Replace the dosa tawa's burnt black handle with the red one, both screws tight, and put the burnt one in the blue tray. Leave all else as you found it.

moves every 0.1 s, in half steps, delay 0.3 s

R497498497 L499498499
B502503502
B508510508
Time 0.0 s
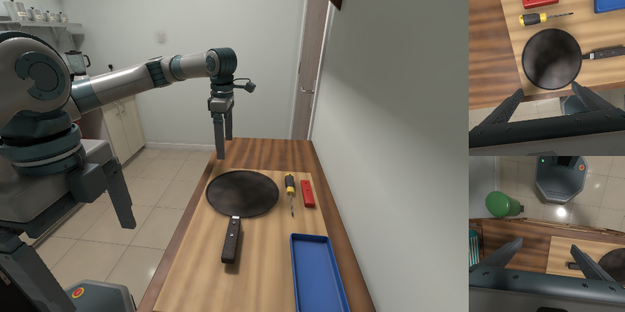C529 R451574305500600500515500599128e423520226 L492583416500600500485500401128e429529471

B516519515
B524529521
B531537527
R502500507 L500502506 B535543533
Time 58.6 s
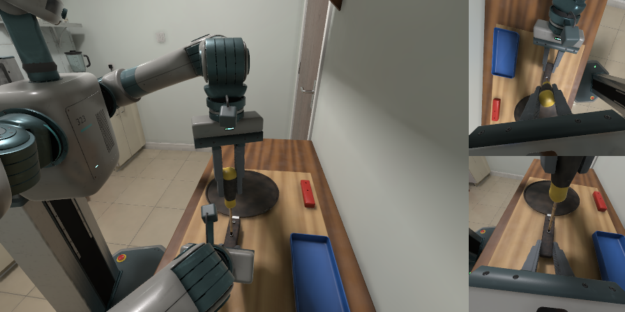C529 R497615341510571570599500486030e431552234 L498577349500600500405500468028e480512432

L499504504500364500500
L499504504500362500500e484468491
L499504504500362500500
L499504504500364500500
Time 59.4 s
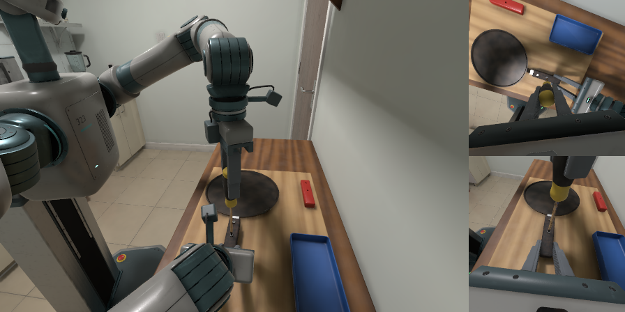C529 R497615341510571570599500486030e431552234 L499577349499600500542500409028e475501431

hold
hold
hold
hold
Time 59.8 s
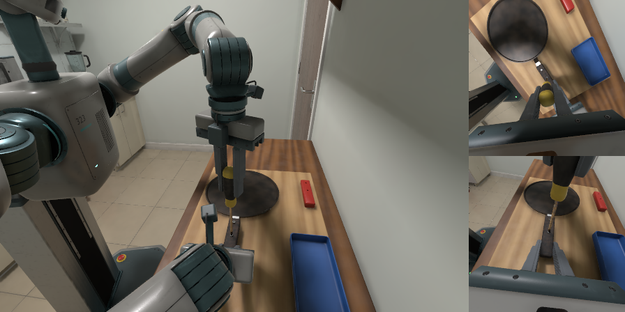C529 R497615341510571570599500486030e432552234 L498577350500600500585501448028e472496430

L496496502
L496488502499508499500
L497486500499546499500e503506500
L499488501500590500500e510520501
L499494501500620500500e518536501
L499498499500632500500
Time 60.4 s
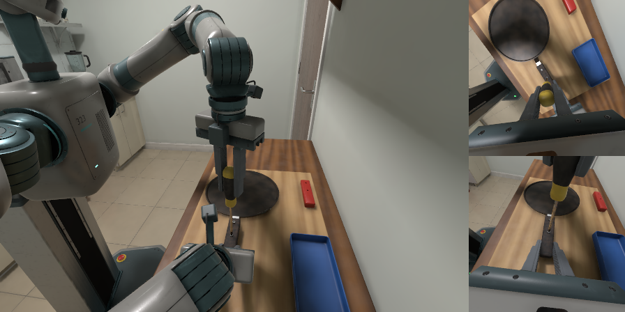C529 R497615341510570570599500486030e431552234 L498576350500600500586501448028e472496430

L499498499500634500500e520542499
L499498499500636500500
L496498499500636500500e514534497
L496500499499636499500
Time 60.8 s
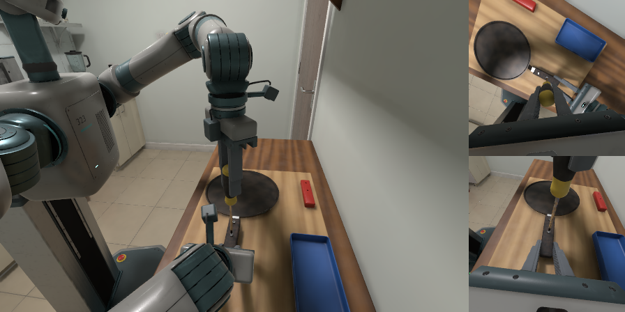C529 R497615341510571570599500486030e431552234 L499575349500600500538500407028e475500431

L494498500499634499500
L494498500500634500500e511534497
L494498500501634499500
L494498500501636499500e507526493
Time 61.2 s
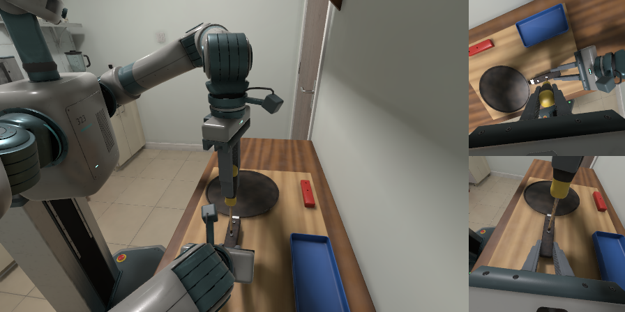C529 R497615341510571570599500486030e431552234 L499575349500600500456500410028e478506432

L493498502500636500500
L494498503500636500500
L494498503500634500500e507526498
L496498504499634499500
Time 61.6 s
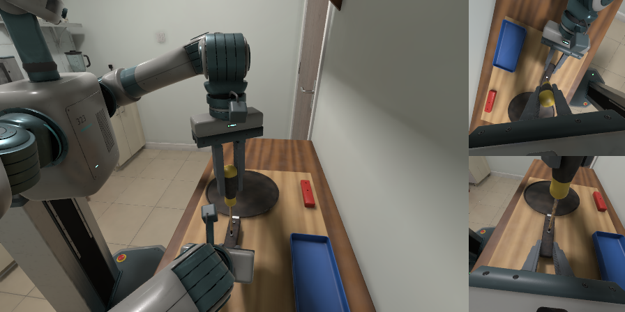C529 R497615341510570570599500486030e431552234 L498575348500600500404500472028e480512432

L496498504499634499500
L495498506500636500500e506524500
L496498504500636500500e504518496
L497498506500636500500
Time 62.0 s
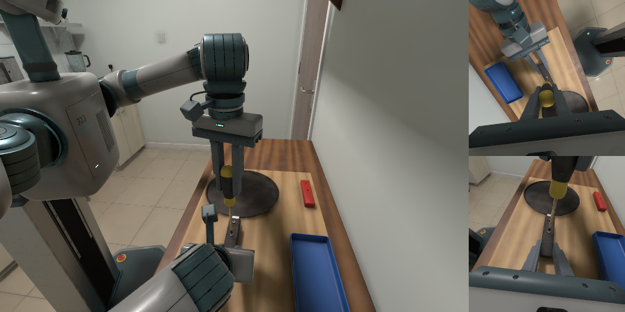C529 R497615341510571570599500486030e431552234 L498575349500600500415500552028e481516432

L499498504500634500500
L499498504499634499500e504520496
L499498504500634500500
L499498504500628500500
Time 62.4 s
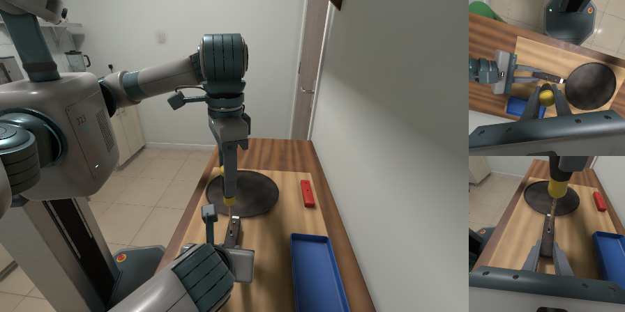C529 R497615341510571570599500486030e431552234 L497575349500600500482500598028e482520432

L500506503500590500500
L497512503500538500500e501506499
L496512502500468500500e494474503
L496506502500412500500e492460503
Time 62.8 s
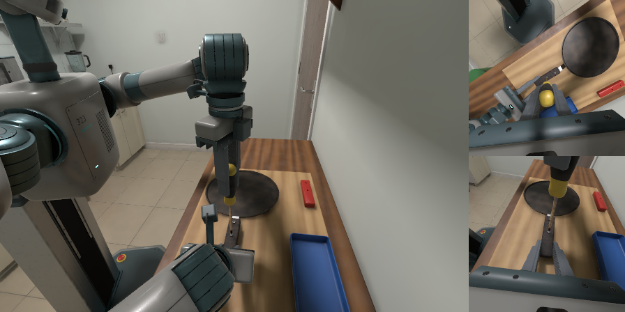C529 R497615341510571570599500486030e431552234 L498575350500600500560500580028e483524432

L496504499500378500500
L496504499500366500500
L497504497500362500500e494482495
L497504497500362500500
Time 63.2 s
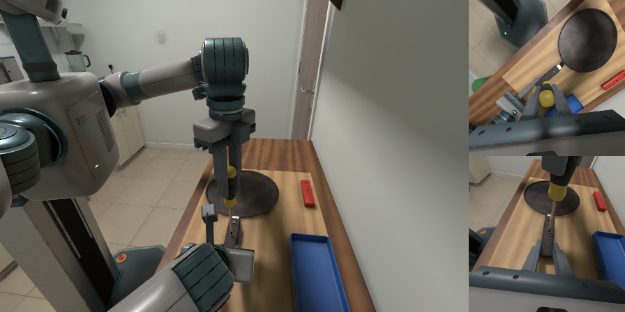C529 R497615341510571570599500486030e431552234 L497577350500600500557500582028e482521433

L499504499500362500500e491476495
L499504499500364500500
L499504499500368500500
L499504499500370500500
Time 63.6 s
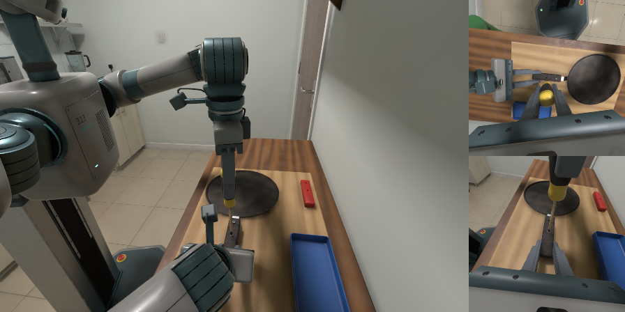C529 R497615341510571570599500486030e432552234 L497577349500600500478500598028e481516433

L500504500500370500500
L500504500500368500500
L500504500500364500500
L500504500500362500500e490476491
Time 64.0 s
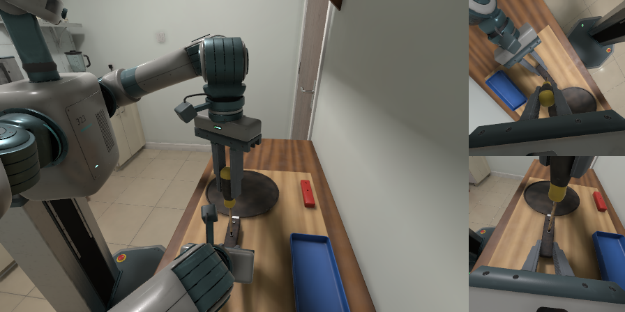C529 R497615341510570570599500486030e431552234 L497577349500600500414500551028e480512432

L501504501500362500500
L500504503500364500500e487470488
L500504503500364500500
L500504503501364499500e483468489
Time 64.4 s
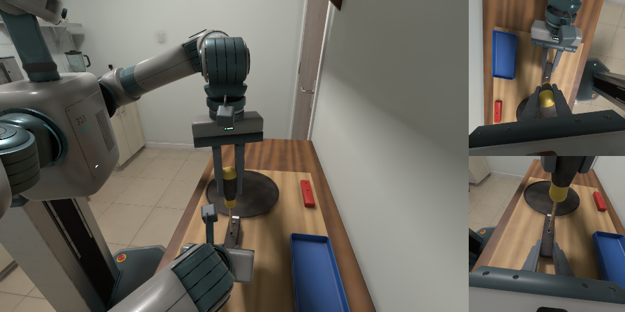C529 R497615341510571570599500486030e431552234 L498577349500600500404500472028e478509432

L499504504500362500500
L499504504500362500500e481466488
L499504504500362500500
L496504504500362500500
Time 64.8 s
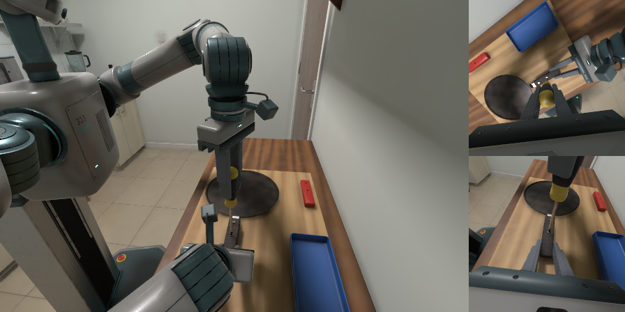C529 R497615341510571570599500486030e431552234 L499577349500600500456500410028e476503431

L496504504501362499500e475464483
L496504504501366499500
L497504503500400500500
hold
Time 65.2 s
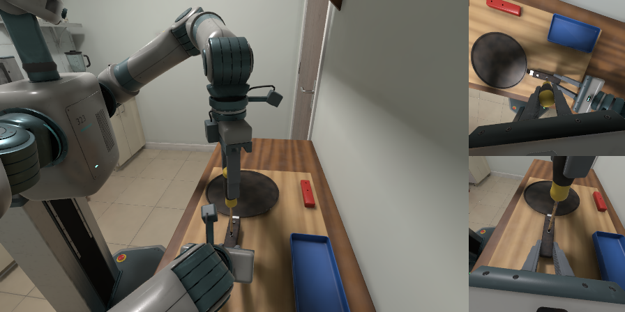C529 R497615341510571570599500486030e431552234 L499577349499600500538500408028e472496429

hold
hold
hold
L496496502
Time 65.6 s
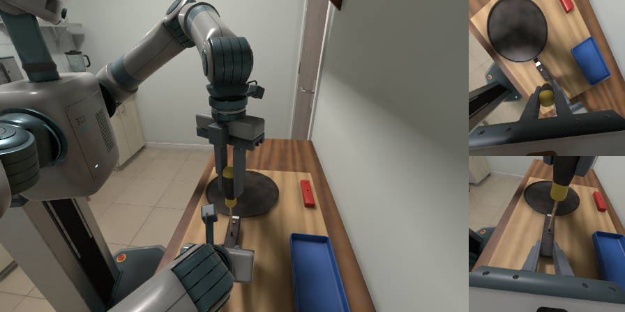C529 R497615341510571570599500486030e432552234 L499577350499600500585501448028e469491428

L496488502499506499500
L497486500499544499500e506508500
L499488501500590500500e516524504
L499496501500620500500e524538506
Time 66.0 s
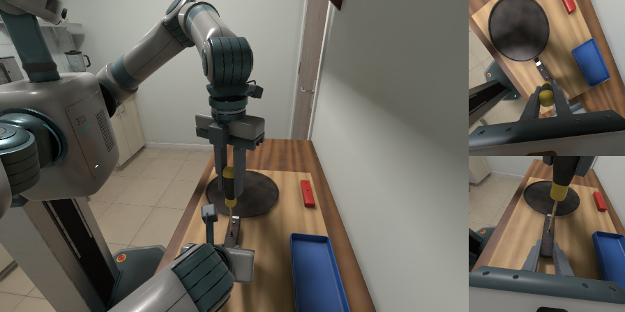C529 R497615341510570570599500486030e432552234 L498576350499600500586501449028e469491428

L499498499500632500500
L499498499500634500500e524544503
L497498497500636500500
L496498499500634500500e518538501
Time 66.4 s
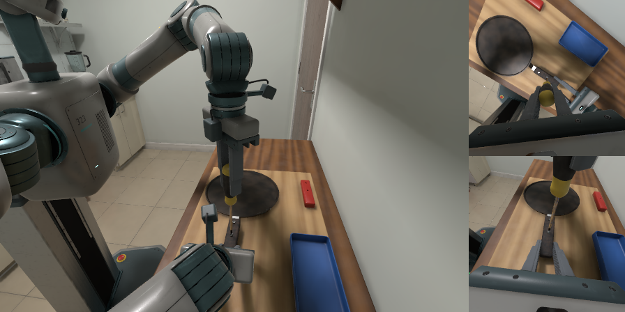C529 R497615341510571570599500486030e431552234 L499575349500600500547500412028e471493429

L496498499499634499500
L496498502499634499500
L496498502500636500500e516536501
L494498500500636500500
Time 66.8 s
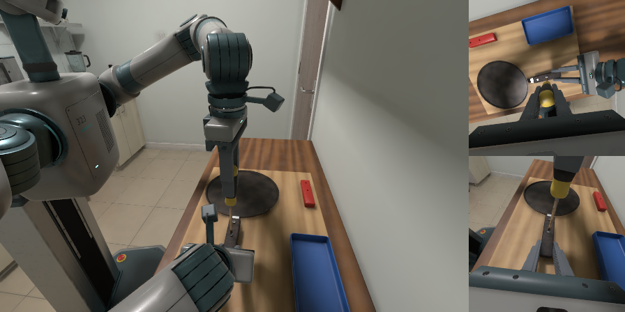C529 R497615341510571570599500486030e431552234 L498575349500600500466500406028e475501430

L494498500501636499500
L493498502500634500500e511532497
L494498503500634500500
L494498503500634500500e508528500
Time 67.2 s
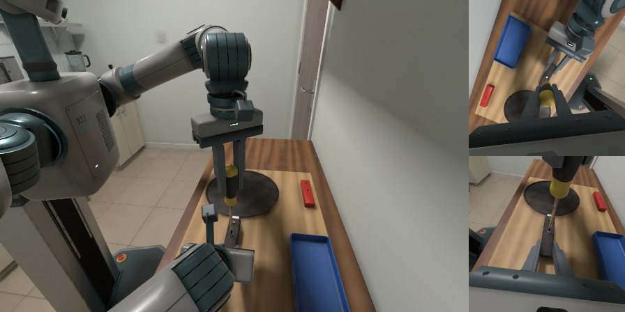C529 R497615341510571570599500486030e431552234 L498575349500600500407500462028e478507432

L494498503499636499500
L496498504499636499500e508526500
L496498504500636500500
L496498504500634500500
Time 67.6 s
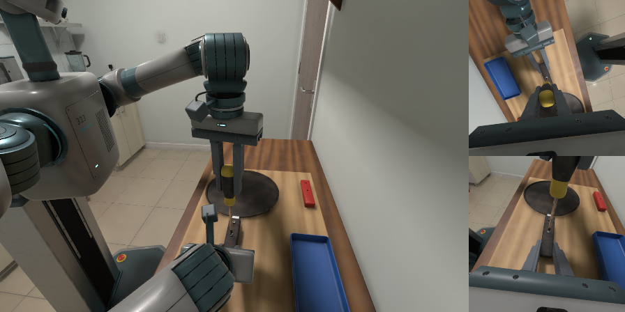C529 R497615341510571570599500486030e431552234 L498575349500600500410500543028e480512432

L496498504500634500500e506524497
L497498506499636499500
L500498506499636499500
L499498504500636500500e503518497
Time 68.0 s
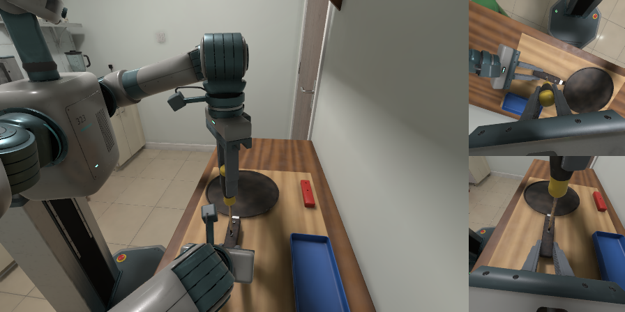C529 R497615341510571570599500486030e431552234 L497575349500600500472500596028e481517432

L500498503500628500500
L497506503500588500500
L497514503500536500500
L497512503500466500500
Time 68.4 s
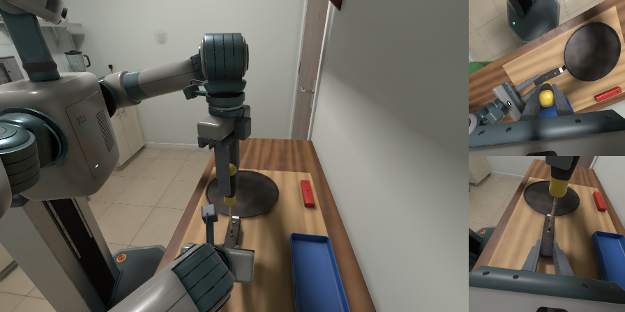C529 R497615341510571570599500486030e431552234 L498575350500600500552500585028e482521433

L497506500500412500500e497492497
L496506499500378500500
L496504499500366500500
L496504499500364500500e496486496
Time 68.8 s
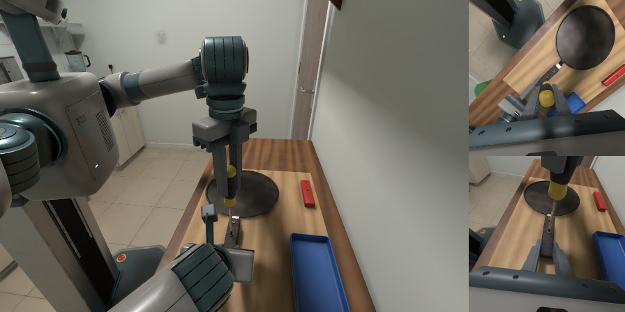C529 R497615341510571570599500486030e431552234 L498576350500600500563500577028e483522433

L499504499500364500500
L499504499500362500500e494480495
L499504499500362500500
L499504499500362500500
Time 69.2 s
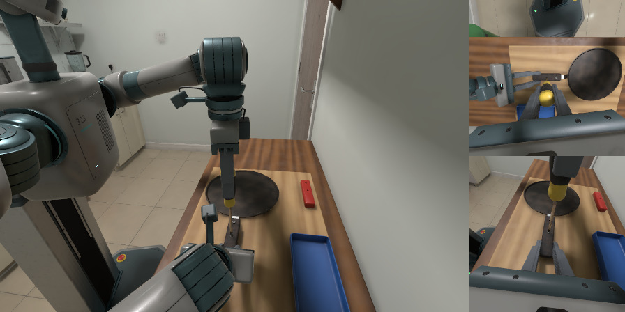C529 R497615341510570570599500486030e431552234 L497577349500600500488500599028e482520433

L499504499500364500500e491476492
L500504500500364500500
L500504500500362500500
L500504500500362500500e491478489
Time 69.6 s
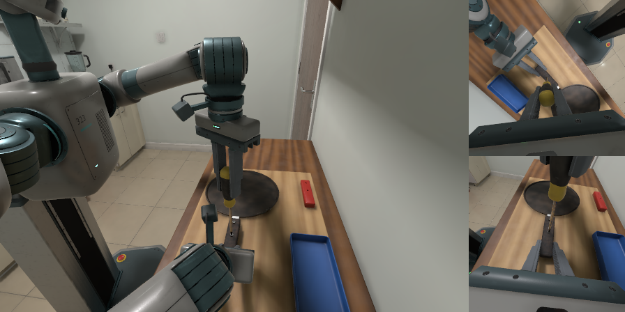C529 R497615341510571570599500486030e432552234 L497576349500600500418500558028e481516433

L501504501500362500500
L501504501500362500500e488472489
L500504503500362500500
L500504503500364500500
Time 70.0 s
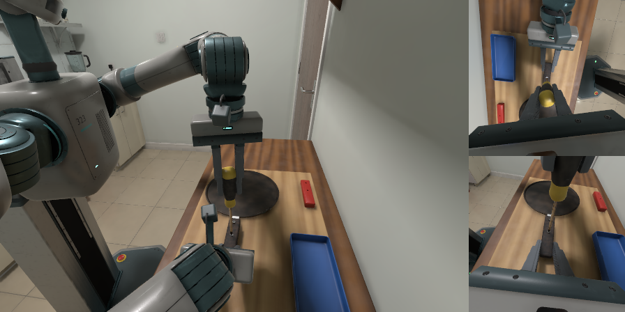C529 R497615341510571570599500486030e431552234 L498576349500600500402500478028e479511432

L500504503500364500500e485470489
L499504504500364500500
L499504504500362500500
L497504503501362499500e480466487
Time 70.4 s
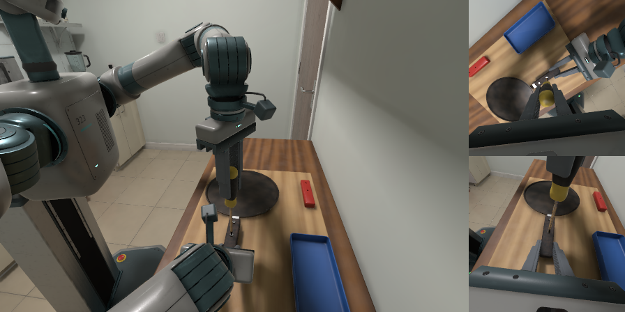C529 R497615341510571570599500486030e432552234 L498576349500600500451500413028e477506431

L497504503500362500500
L496504504500362500500e477462484
L496504504500370500500
L497504503500410500500
